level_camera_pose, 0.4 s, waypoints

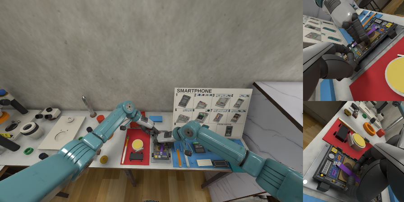R 61 625 283, -4 100 1, -97 -4 24, 5, tips 18 32 106, 18 62 108, 7 44 74. L -22 616 363, 3 100 0, -100 3 8, 0, tips 33 -78 95, 28 -110 121, 5 -40 64. Base. Camera 646, 0 70 72, 100 0 0
R515656321496600501403496524005t500500500i500500500m500500500 L495654341503600500400503508000t500500500i500500500m500500500 B500500500

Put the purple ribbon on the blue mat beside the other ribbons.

R515657321496600501403496524000t500504500i501493500 L494656341500600500400500508000i498505502
